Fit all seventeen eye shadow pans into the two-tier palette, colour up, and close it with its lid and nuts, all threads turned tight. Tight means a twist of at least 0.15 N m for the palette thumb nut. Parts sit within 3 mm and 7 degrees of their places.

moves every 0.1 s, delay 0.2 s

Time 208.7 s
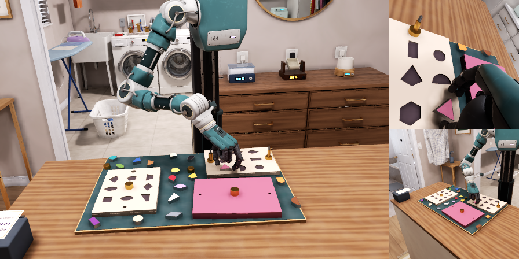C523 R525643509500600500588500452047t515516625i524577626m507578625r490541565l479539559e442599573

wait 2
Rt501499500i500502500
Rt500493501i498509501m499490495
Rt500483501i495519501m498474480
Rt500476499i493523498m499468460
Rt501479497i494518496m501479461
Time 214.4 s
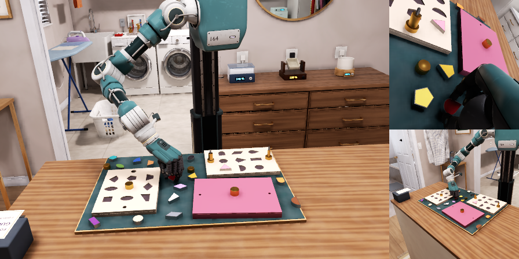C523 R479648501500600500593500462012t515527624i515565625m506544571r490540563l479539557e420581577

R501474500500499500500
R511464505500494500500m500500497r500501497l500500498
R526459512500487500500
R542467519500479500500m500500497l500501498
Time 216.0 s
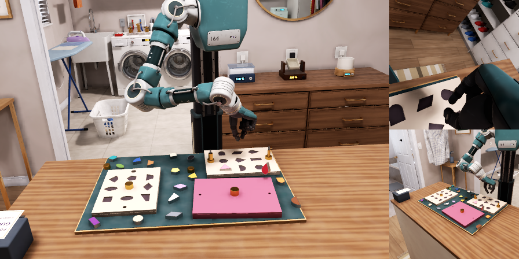C523 R542630533499600499570501571001t516536622i516558623m506545563r490543556l478542551e456595550

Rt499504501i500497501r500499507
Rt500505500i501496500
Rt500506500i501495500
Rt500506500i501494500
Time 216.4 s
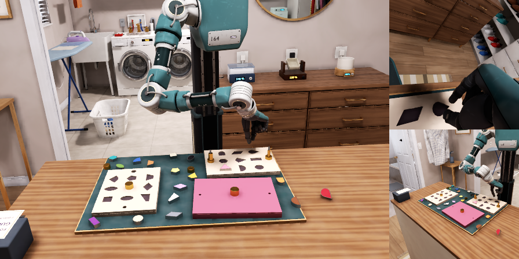C523 R549635537499600500560501580003t515534625i516560625m506544574r490540565l479539559e465597548

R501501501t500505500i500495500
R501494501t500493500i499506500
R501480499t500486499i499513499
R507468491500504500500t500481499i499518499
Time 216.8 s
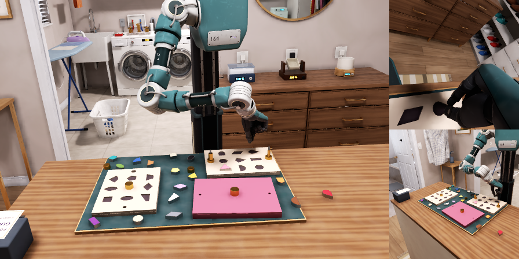C523 R549635537499600500561501580000t515540625i516554626m506544575r490540566l479539559e464597548

R517463477500512500500t500481500i499519500
R528468464500518500500t500485500i499515500
R534481454500523501500
R538492450500526501500i500503500
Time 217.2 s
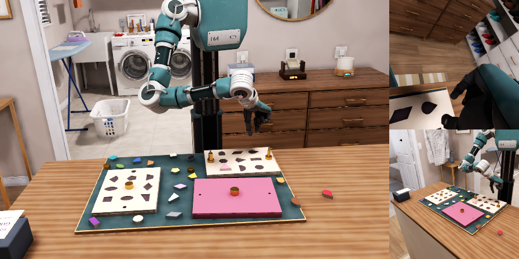C523 R552623533499600500566501575020t515523624i515571625m506544575r490540566l479539559e467594544

R539498448500527500500
R539501448500526499500
R538502449500526500500
R538502449499527500500
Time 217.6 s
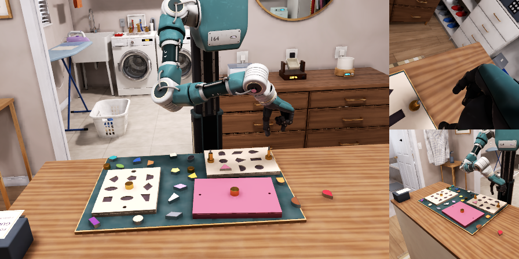C523 R568617512498600500588501547033t515514624i515580625m506544575r490540566l479539559e481590537

R539502448499527500500
R538502451499526500500
R535503456499523500500
R528505464498519500500e532476491
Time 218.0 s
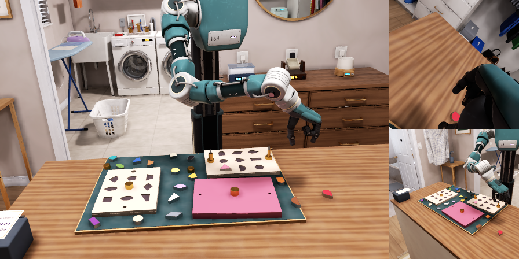C523 R584617491499600501599501511033t515514624i515580625m506544575r490540566l479539559e497584532

R519510476498513500500e520478491
R509511486498508500500e509486494
hold
R499503499
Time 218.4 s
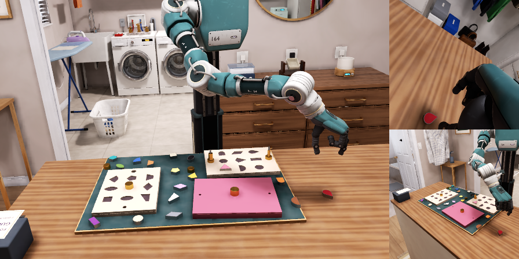C523 R597619475499600500599501484033t515514624i515580625m506544575r490540566l479539559e510575529

R499501501
hold
hold
hold
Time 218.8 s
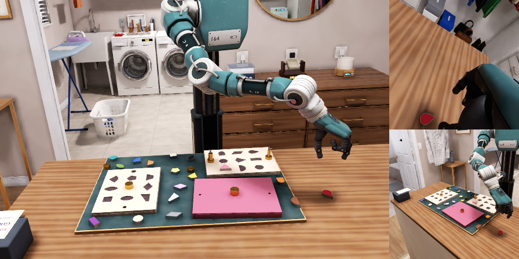C523 R597620474499600499598501480033t515514624i515580625m506544575r490540566l479539559e511574529

hold
R498500501
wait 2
R500501501
hold
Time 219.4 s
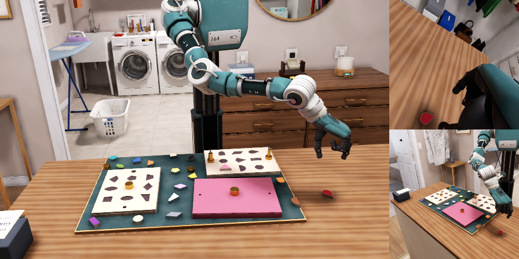C523 R597620474499600499598501481033t515514624i515580625m506544575r490540566l479539559e511574529

R500504501e501500498
R499511501e501507498
R499519501e501514499
R499526501e503518500
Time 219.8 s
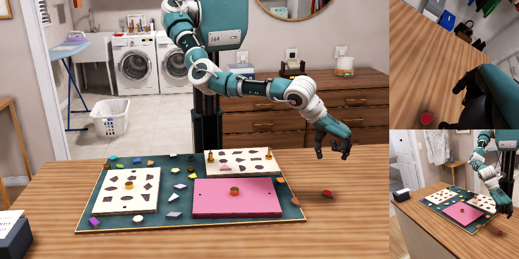C523 R597622474499600499598501481033t515514624i515580625m506544575r490540566l479539559e511574529

R500523501e502517499
R500519501500500500500e501517499
R500518500e501517498
R499520501e501518498
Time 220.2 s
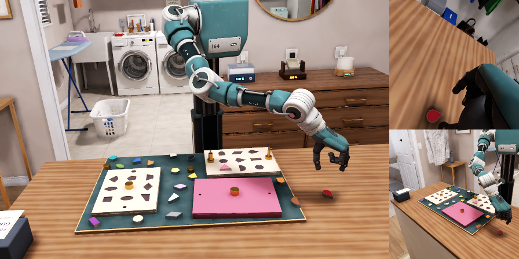C523 R597631474499600499598501481033t515514624i515580625m506544575r490540566l479539559e511581529

R500519501e500518498
R500521501e500519499
R499521501e501519499
R499519501e500518499
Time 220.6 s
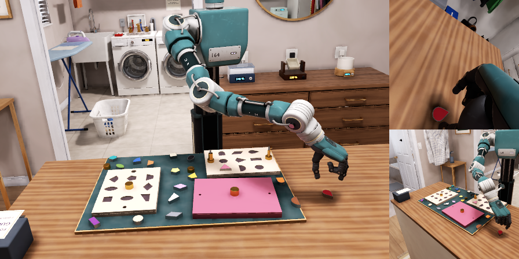C523 R597639474499600499598501481033t515514624i515580625m506544575r490540566l479539559e511590529

R500512501e499515497
Re499508497
hold
hold
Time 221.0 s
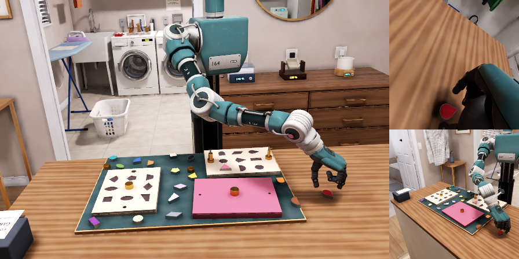C523 R597646474499600499598501481033t515514624i515580625m506544575r490540566l479539559e511598529

hold
hold
R498506498500499500500t500506500i500495500e501494497
R497511496500497500500e501491495
R497513496t500506500i500495500e502492496
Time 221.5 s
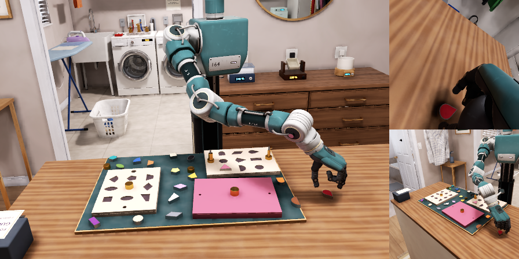C523 R597645474499600499598501481033t515514624i515580625m506544575r490540566l479539559e511599529

R499512498t500504500i500495500e502495498
R500509501t500504500i500495500e501496498
R500506501i500495500e499496498
Rt500504500i500495500
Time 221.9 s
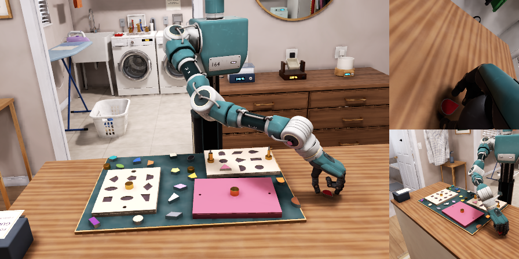C523 R596650472499600499599501483024t515520624i515574625m506544575r490540566l479539559e512596528

Rt500504500i500495500
Rt500504500i500495500
Rt500504500i500494500
Rt499504500i500494500
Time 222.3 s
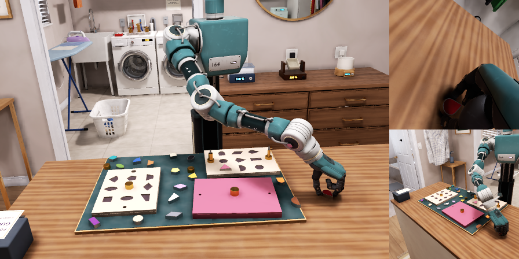C523 R596651472499600499599501483017t515524624i515568626m506544575r490540566l479539559e511596527

Rt500501499i500497499
Rt500505499i501494498m500500498r500500499l500500499
Rt501509498i502491497m500500497r500500497l501500497
hold
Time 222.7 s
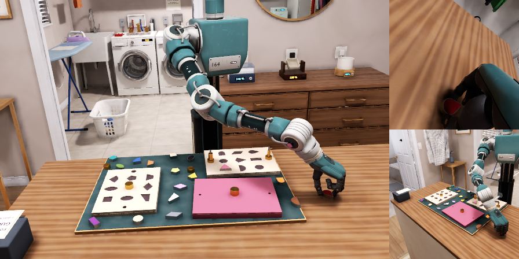C523 R597651472499600499599501483014t515526625i515565626m506544575r490540566l479539559e511596527

Rt501509498m500500497r500500497
R500500501t501509498m500500497r500500497l501500497
R500498501m500500497
R500495501m500500497r500500497e496493495
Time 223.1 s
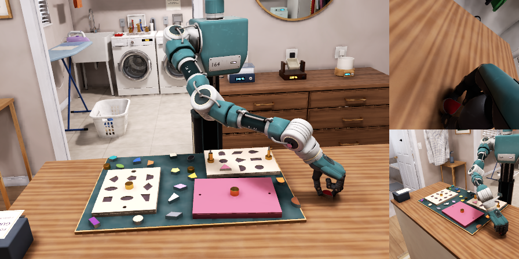C523 R596651472499600499599501483012t515527624i516564625m507544572r490540563l479539557e511596527

R500491501m500500497r500501497l500500498e494491493
R499488501e495492494
R499487501m500500497r500501498l500501498e496493496
R500486500
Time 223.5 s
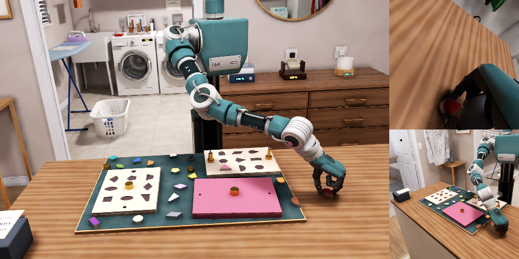C523 R596649472499600499599501483012t515527624i516564625m507544568r490540559l480539554e510594526

R500487500m500500497r499501498l500501499
R500492501
hold
Rt502509498m500501499r500502499l500501499
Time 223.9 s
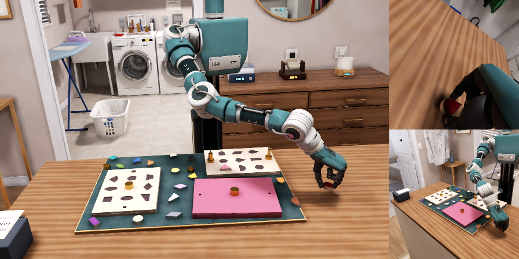C523 R596644472499600499599501483012t515527624i516564625m507544565r490541557l479540552e509592524

hold
R500498501
R499486502499499500500
R497473505499498500500
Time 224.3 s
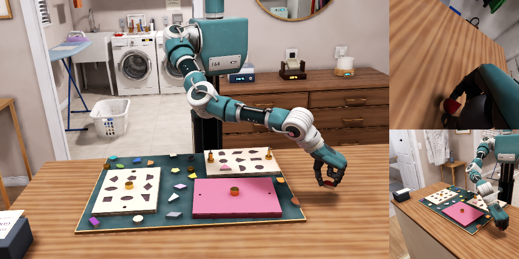C523 R596643472499600499599501483013t516527624i516564625m507545563r490543556l478541551e508592524

R487468518500491500500
R477472533500483500500
R469483545500478500500
R466492550500476500500e459509500
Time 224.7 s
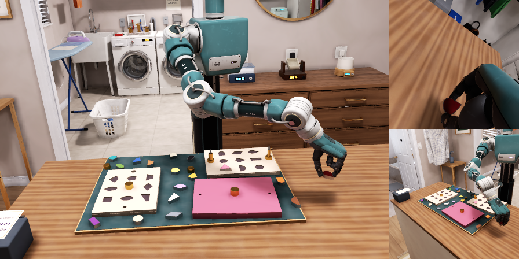C523 R595634475499600499599501488013t516527624i516564625m507545563r490543556l478541551e504591522

R465499552501474500500
R465501553501474501500
R466502553501474501500
R466501553501474501500
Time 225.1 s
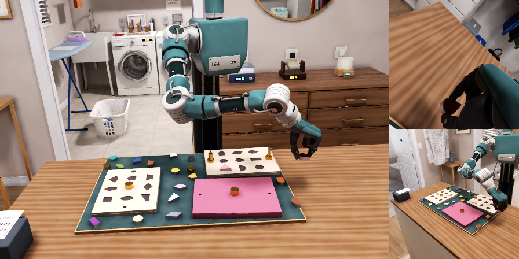C523 R581629494499600498598502522013t516527624i516564625m507545563r490543556l478541551e486596522

R467501553501474500500
R467502553501474501500
R467505553501474501500e477502506
R468509551501475501500
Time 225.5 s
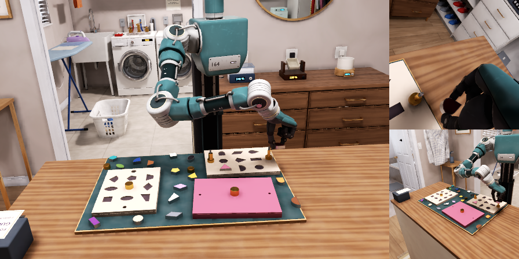C523 R566629516498600498583502555013t516527624i516564625m507545563r490543556l478541551e474599525

R475521540501480501500
R484531527501487501500
R494532513501494500500
R499525505
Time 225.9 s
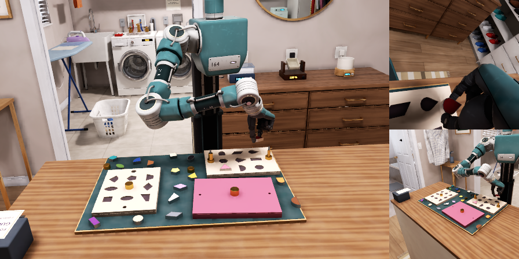C523 R552633535498600498560503580013t516527624i516564625m507545563r490543556l478541551e464602529

R501514501
hold
hold
hold
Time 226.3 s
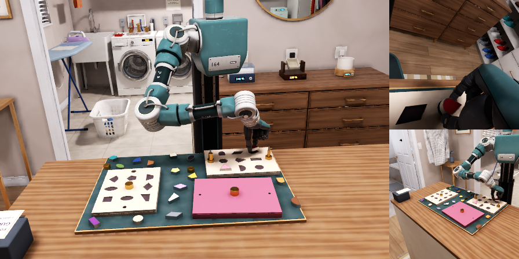C523 R551643538498600499556502583013t516527624i516564625m507545563r490543556l478541551e463606532

hold
hold
R501501501
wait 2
R501504501500498501500
R501506502500497501500
R502506502500498501500
R501503502
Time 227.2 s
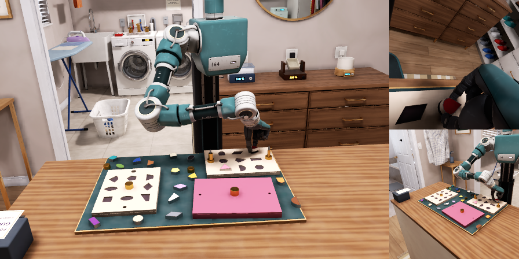C523 R551644538497600499555502583013t516527624i516564625m507545563r490543556l478541551e463606532

R500501501
R499501500
R500501500
R502501500
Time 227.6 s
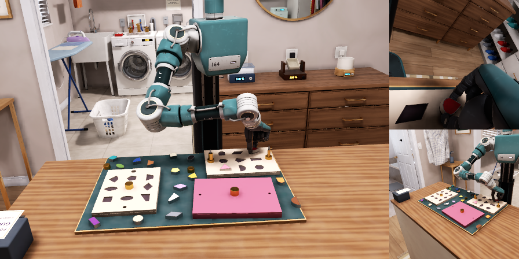C523 R551645538496600499554502584013t516527624i516564625m507545563r490543556l478541551e464606532

hold
R502501501
hold
R500501502
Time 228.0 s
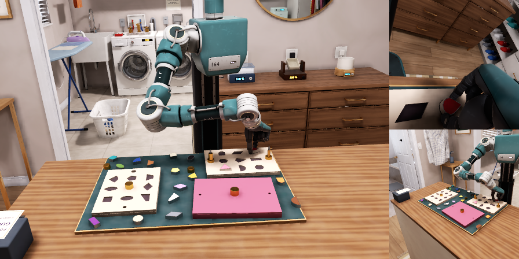C523 R551645538497600499554502584013t516527624i516564625m507545563r490543556l478541551e465606532

hold
hold
R500501501
hold
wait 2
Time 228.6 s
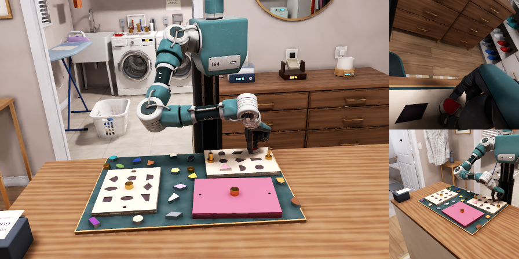C523 R551645538497600499554502584013t516527624i516564625m507545563r490543556l478541551e464606532

Rt500505499i500496499
Rt500501500i500499500
Rt500499500i500501500
Rt500498500i500502500
Rt500498500i500503500
Rt500497500i500503500
Rt500492500i500511500m500499504r500499504l500500503
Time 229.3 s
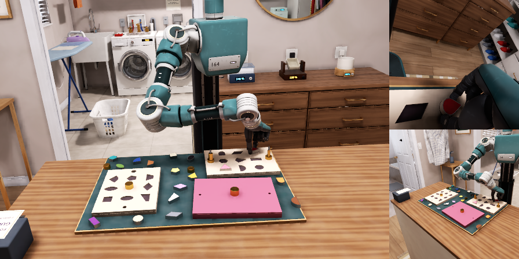C523 R551645538497600499554502584016t516525625i516566625m507545563r490543556l478541551e464606532

Rt500490500i500516500m500499506l500499503
Ri500516500m500500506r500498507l501498506
Rt499496500i500512499m500500506r500500504l500499504
Rt499498500i499503500m500500505r500501503l500500503
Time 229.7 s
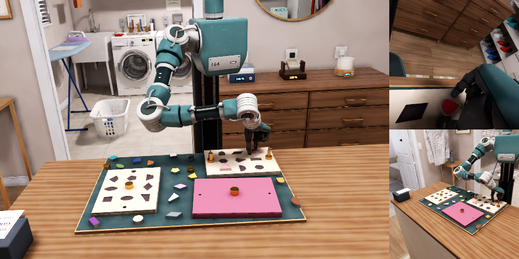C523 R551645538497600499554502584027t516518625i516575625m507544566r490542559l478541553e464606532

Ri499497500m500499504r500500502l500500502
Ri500494501l501499502
Rm499500501l500500502
R500499501r500499501l500500501
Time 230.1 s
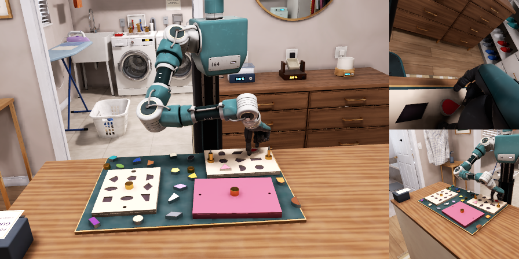C523 R551645538496600499554502584036t515514625i515584625m507544573r490542563l478540557e464606532

R500497500i500498500m500500501r500499501
R501496500
R501498501r500500501
Rr500500501
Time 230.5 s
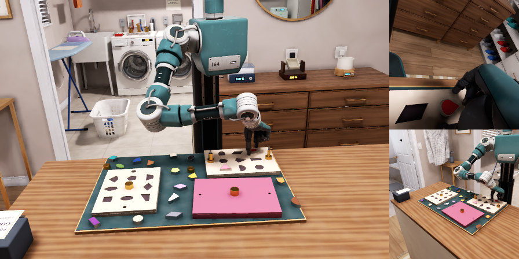C523 R551645538496600499554502584034t515513625i515580626m506544574r490541565l478539559e464606532

hold
hold
R500499501
R500493501e500490498
R501485501e500481498
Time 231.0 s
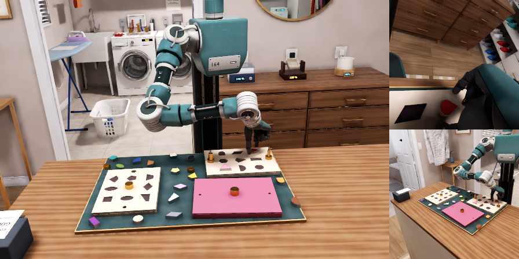C523 R551644538496600499554502584033t515513625i515580626m506543574r490540566l478539559e464606531

R501478501e500475498
R501474501e501474497
R501474501e501475497
R501478501e500477498
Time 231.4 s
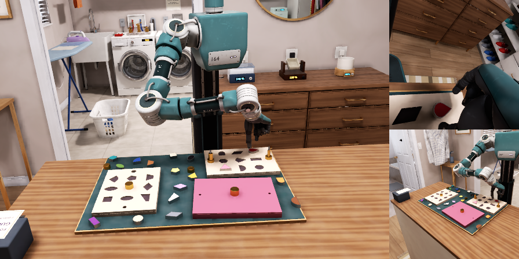C523 R551636538496600499554503584033t515513625i515580626m506543574r490540566l478539559e464600531

R500482501e500478499
R500482501e500478499
R500481501e500478499
R501480501e501478499
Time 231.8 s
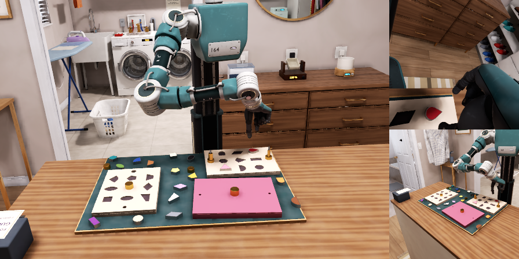C523 R551628538497600499554502584033t515513625i515580626m506543574r490540566l478539559e464590531

R501484501e501479500
R501491501e500484501
hold
hold
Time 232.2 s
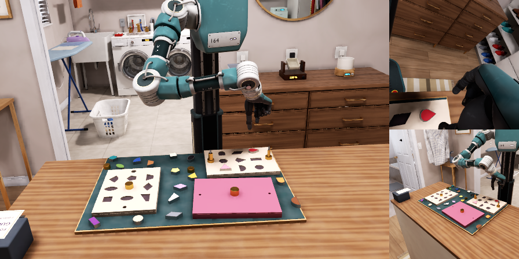C523 R551619538496600499554503584033t515513625i515580626m506543574r490540566l478539559e464582531

hold
hold
R499500501
R491498496500502500500
R480497489500505500500
